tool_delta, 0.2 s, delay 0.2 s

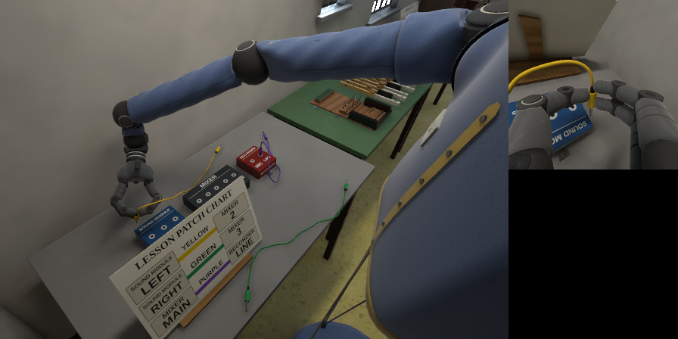R -337 739 559, 15 43 -89, -94 -22 -27, 5, tips 0 -17 159, 15 9 160, -15 13 161. Base. Camera 1665, 2 69 73, 100 -4 0

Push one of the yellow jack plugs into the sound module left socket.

R496469517486527530495t500509495i500493496m500493496 B500500501
